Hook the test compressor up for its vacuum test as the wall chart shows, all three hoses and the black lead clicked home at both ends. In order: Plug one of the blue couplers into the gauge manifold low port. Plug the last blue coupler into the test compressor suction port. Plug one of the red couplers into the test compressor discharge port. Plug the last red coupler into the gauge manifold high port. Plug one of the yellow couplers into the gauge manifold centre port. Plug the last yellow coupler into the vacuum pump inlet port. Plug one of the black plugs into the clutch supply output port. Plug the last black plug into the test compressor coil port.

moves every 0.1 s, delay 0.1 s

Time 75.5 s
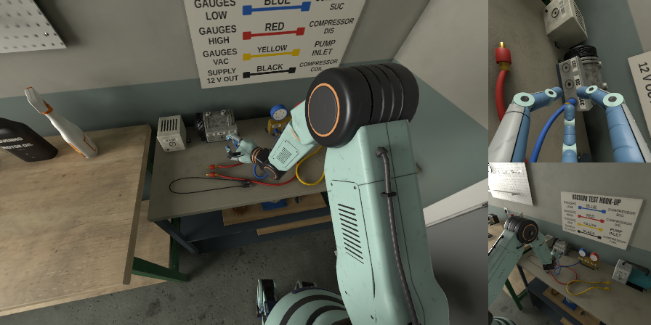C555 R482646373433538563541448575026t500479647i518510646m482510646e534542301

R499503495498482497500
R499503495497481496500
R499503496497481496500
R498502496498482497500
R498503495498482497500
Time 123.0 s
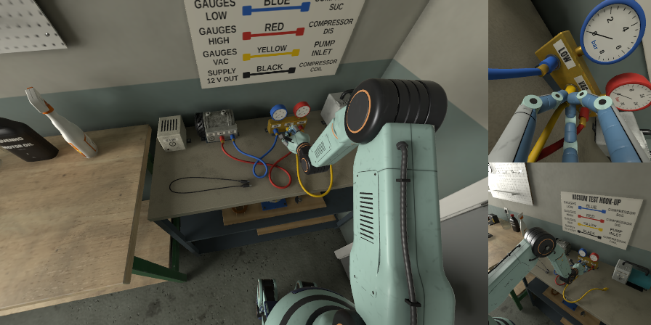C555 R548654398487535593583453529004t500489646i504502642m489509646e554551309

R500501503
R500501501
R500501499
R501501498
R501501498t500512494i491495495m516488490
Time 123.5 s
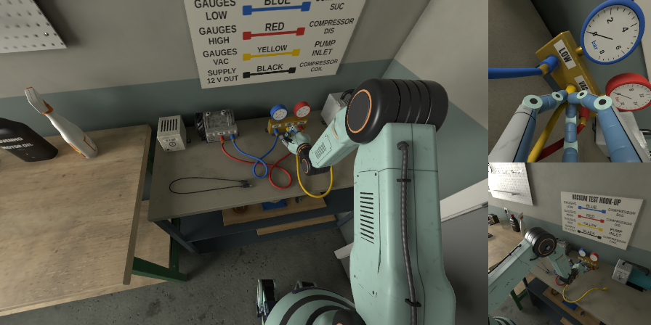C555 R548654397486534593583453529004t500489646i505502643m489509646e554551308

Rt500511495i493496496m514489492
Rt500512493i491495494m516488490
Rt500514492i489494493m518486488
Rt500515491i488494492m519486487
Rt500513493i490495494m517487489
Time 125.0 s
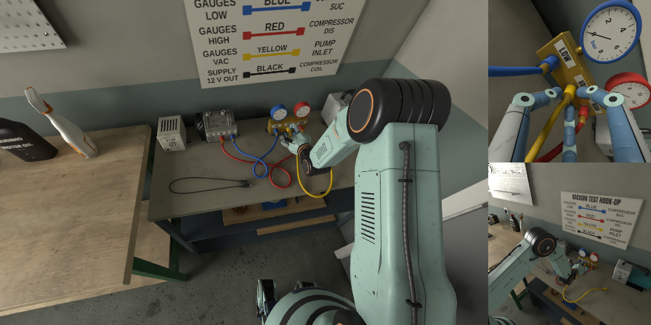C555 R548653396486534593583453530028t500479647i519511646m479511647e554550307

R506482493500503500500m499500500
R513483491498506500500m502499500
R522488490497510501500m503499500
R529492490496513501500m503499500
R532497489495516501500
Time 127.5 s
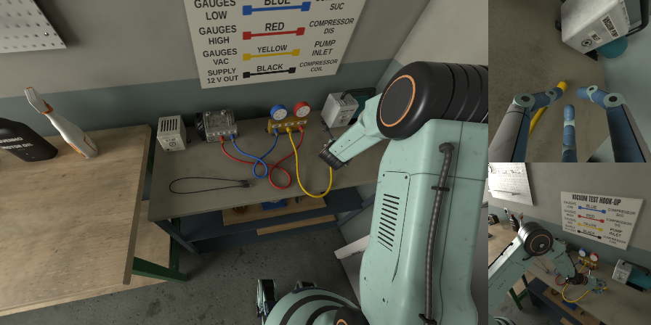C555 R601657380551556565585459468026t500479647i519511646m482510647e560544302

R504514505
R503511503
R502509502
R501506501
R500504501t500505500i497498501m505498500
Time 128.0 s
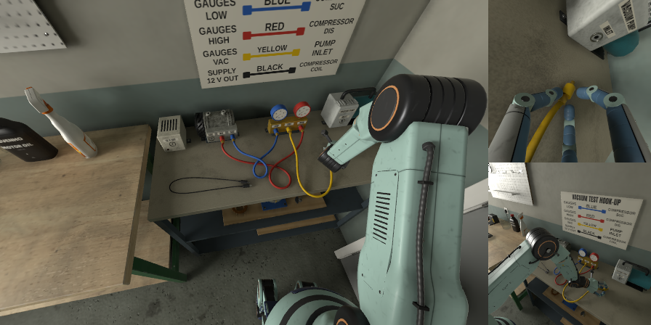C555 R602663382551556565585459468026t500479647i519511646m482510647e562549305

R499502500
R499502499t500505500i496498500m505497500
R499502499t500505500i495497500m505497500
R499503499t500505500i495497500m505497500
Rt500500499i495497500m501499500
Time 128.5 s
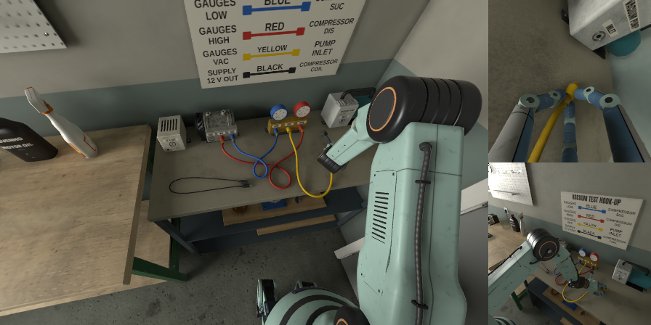C555 R602664382551556565585459468013t500486647i513507647m488508648e562549306

Rt500499500i495497500m500499499
Rt500504498i495498497m506495496
R500502500t500508498i492496495m510493495
Rt500511496i488494493m513491493
Ri488493493
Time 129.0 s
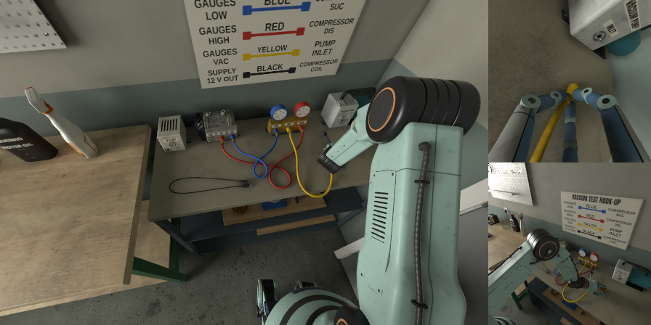C555 R602664382551556565585459468011t500487647i512507647m489509647e562549306

hold
hold
R500497499
R499492498
R498484497t500508496i491495495m511492494
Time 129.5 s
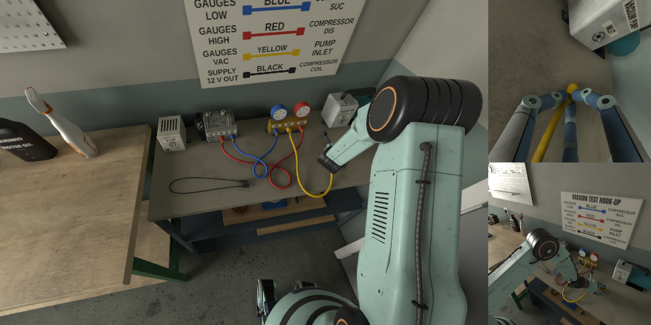C555 R602662381551556565585459468008t500488647i508505645m489509647e561548305

R497480497t500507497i496497498m509492495
R498482497
R499487498
R500493499i496498498
hold
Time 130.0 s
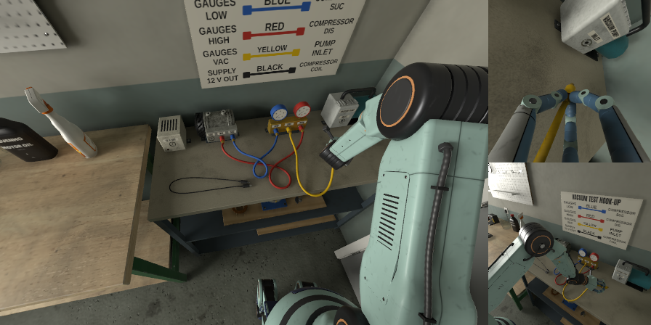C555 R601654380551556565586459469007t500487647i507504644m489509647e560542301

R500500500
hold
R500500501t500509496i495497497m511491494
R502500502501497500500t500511494i491495495m514489491
R504499504502494499500t500512494m515489491
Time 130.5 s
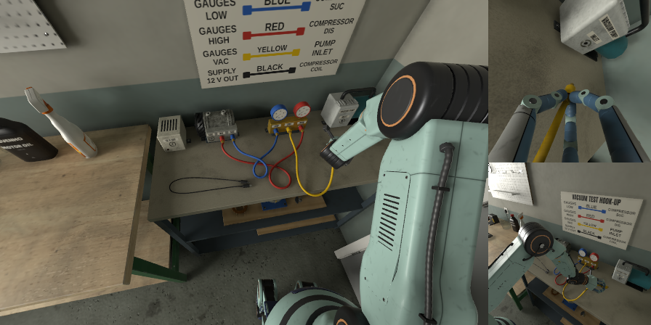C555 R601654380550556566586459470007t500487647i507504644m490509647e561542301

R508499507504489499500
R510499510505486499500i491495494
R510499511506484498500t500513493i489494493m516488489
R510498511506483498500t500515492i487493491m518487488
R511499511506483499500t500516491i486492490m520486486
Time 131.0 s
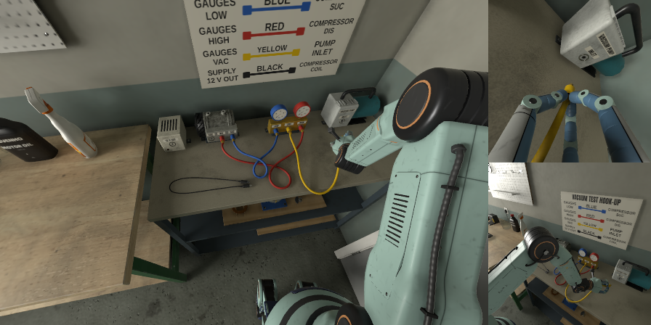C555 R605653386533548582590458488006t500488647i507504644m490509647e570545301

R511499511506483499500
R511499511506483498500
R511499512506483498500i488493492
R513500513506483499500
R515501514506484499500
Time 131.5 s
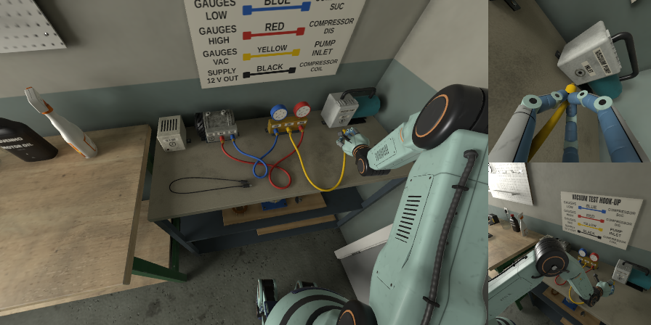C555 R611653393506538592589456512004t500488646i505503643m491509647e584553301

R516502516505485499500
R515503516504487499500
R511502512503492499500
R506501508502496499500
Rt500511495i493496496m514488491
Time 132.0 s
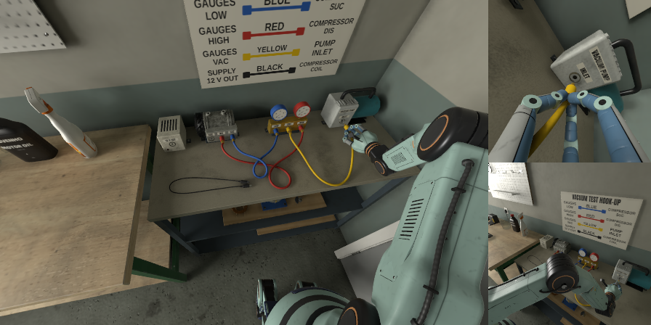C555 R617654400489532594584453526004t500488646i505503643m491509647e592563302

R500500501
hold
hold
R500500501
R500500502499500500500
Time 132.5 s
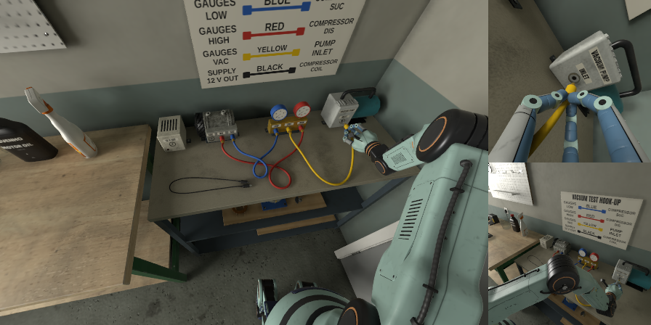C555 R617654401489531594584453525004t500488647i505503643m490509647e592563302

R499500504
R499499505498499500500
R499500505
R499500505498500500500
R499500505498500500500
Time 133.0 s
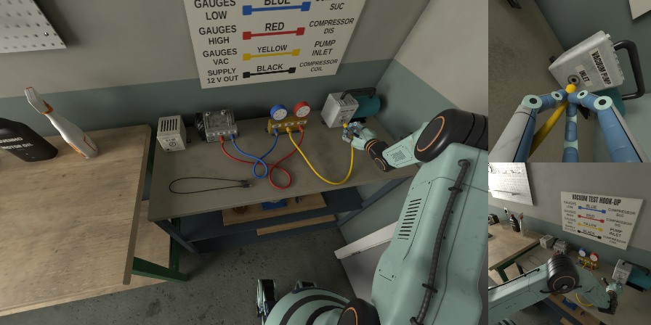C555 R616654403489534593584454528004t500488647i505503643m490509647e591563302

R499499505498500500500
R499500505
R499500505
R499500505
R499500505
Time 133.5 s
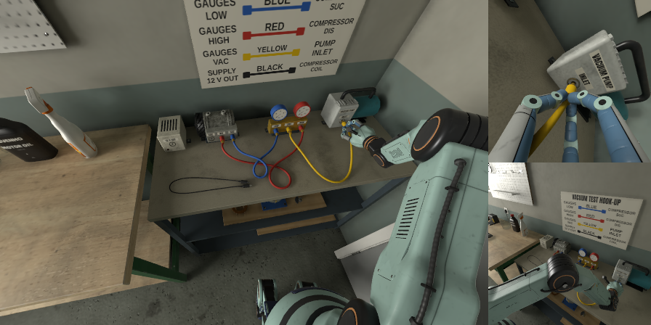C555 R616654406489536593584454528004t500488647i505503643m490509647e591564303

R499500505
R499500506t500512494
R499500507t500513493i491495494m516487489
R498500508t500515492i490494493m518486488
R498500507t500516491i488493492m520486486
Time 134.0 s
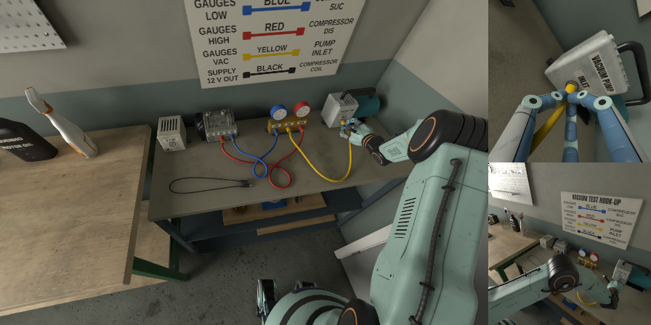C555 R615654409488536592584454528004t500488647i504502643m490509647e590565304

R498500509
R498500510
R498500512
R497500513
R497501512
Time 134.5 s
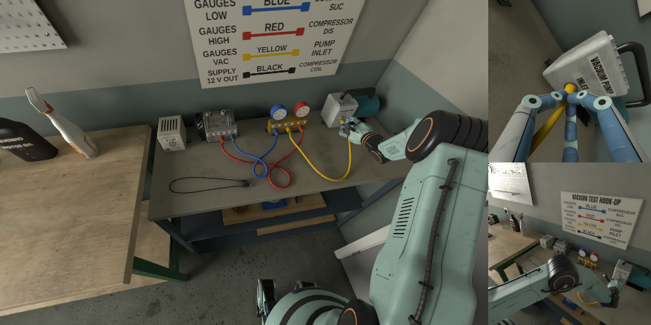C555 R615654410489537592584454528004t500487647i504502642m490508647e590566305

hold
R498501509
R498501507
R499501505
R499501503
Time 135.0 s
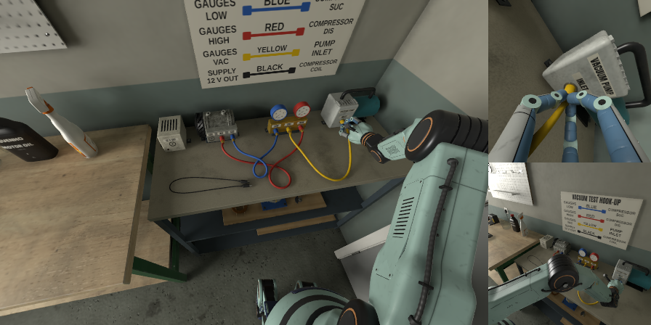C555 R615654410489537592584454528004t500487647i504502642m490508647e590566305

R499501501
R500501500
R500500499
R500500498
Rt500512494i494496496m513489491
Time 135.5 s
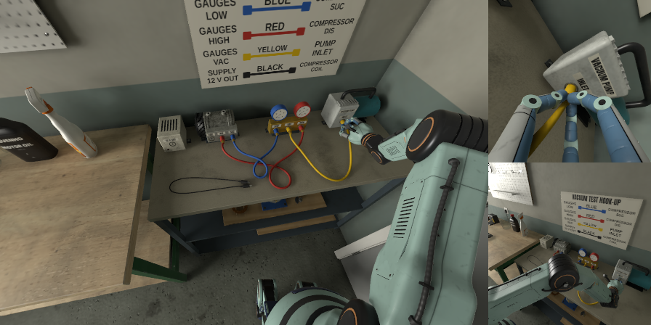C555 R615654409489536593584454528004t500488647i504502643m491509647e590565304

Rt500513494i492495495m515487490
Rt500515492i490494493m517486488
Rt500516492i488493492m519485487
Rt500514492i490495493m517487488
Rt500506496i499499498m507492494
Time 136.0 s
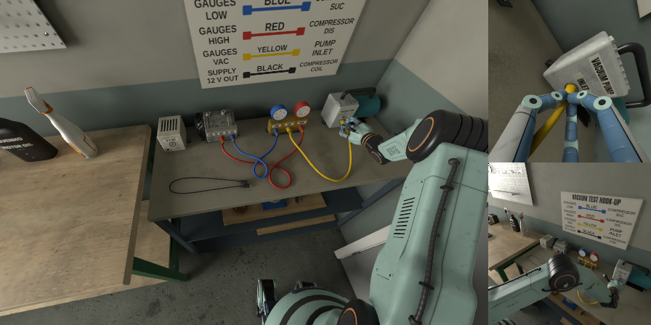C555 R615654409488536593584454528004t500488647i504502643m491509647e590565304

R501496497t500496499i509505502m496498498
R501491494t500493500i512507504m493500500
R499486491500501500500t500494500i512507504m492501500
R493483489499503500500i507504502m493502501
R482484487499507501500m497501500
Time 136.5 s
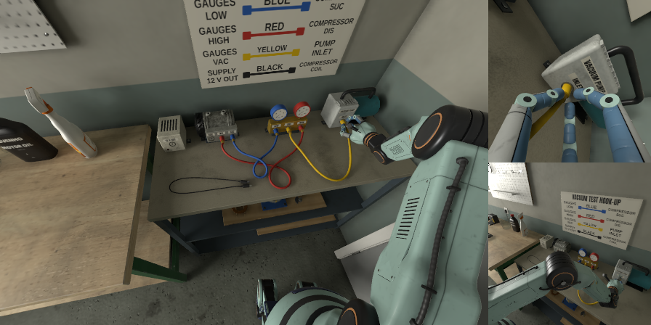C555 R614649406491536593585454527021t500481647i516509646m484509646e588559302

R470489485499511502500
R461494482499514502500m501500500
R456496480498516502500t500501500
R455498480498517502500
R454499480498518502500
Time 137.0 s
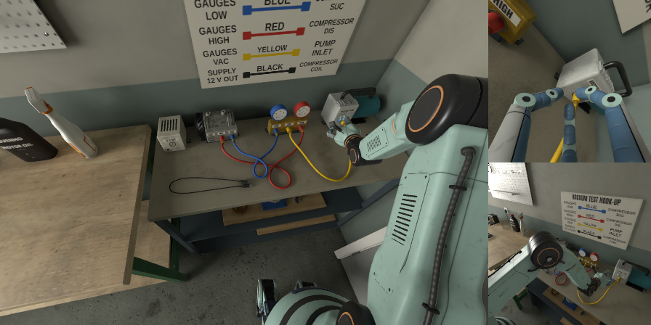C555 R594645396514539591591458504022t500481647i517509646m483510646e570544300

R454500480498518502500
R453501480498518502500
R453503479498518502500
R453503480498518502500
R453503480498519502500
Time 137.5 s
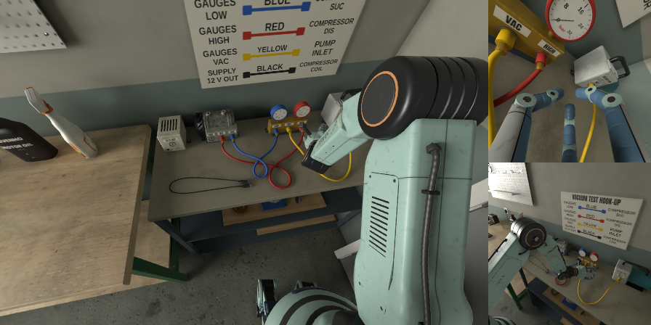C555 R570646384541543581589461476022t500481647i517509646m484510646e546539299

R453503480497518502500
R452503480497518502500
R453502481498519502500
R453503481498519501500
R453503481498518502500
